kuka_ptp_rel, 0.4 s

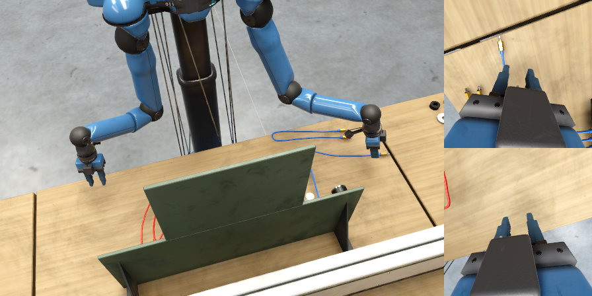R joints 59 -4 122 12 -107 -44, 298 -491 132, 25 -5 -97, -18 -98 0, 37. L joints 45 19 85 -5 -87 16, 446 610 97, 15 28 -95, 88 -48 0, 37. Torso joints 833. Base. Camera 1206 -140 1473, -57 10 -82, 24 97 -6

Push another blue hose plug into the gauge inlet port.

R: PTP_REL {A1 0.03, A2 0.09, A3 -0.16, A4 0.01, A5 0.03, A6 -0.03}
L: PTP_REL {A1 4.84, A2 4.35, A3 -12.35, A4 -3.15, A5 9.16, A6 9.32}
